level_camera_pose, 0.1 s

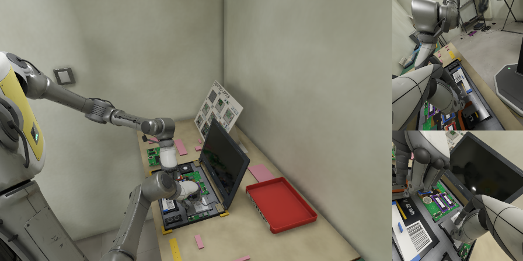R -65 724 647, 7 100 6, 76 -9 65, 4, tips 16 36 134, 17 66 136, 7 47 80, -11 43 71. L -166 701 758, -9 100 2, -29 -4 96, 8, tips 16 -33 135, 17 -68 136, 7 -47 80, -11 -43 71. Base. Camera 1602, -3 52 86, 100 6 0
R484681412507600506576491565004t500500500i500500500m500500500r500500500 L458675440491600502471496596008t500500500i500500500m500500500r500500500 B500500500

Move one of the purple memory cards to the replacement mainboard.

R484683412508600506576490565010t499494501 L468674439494600501470498595021t498510500i500490500m499500500
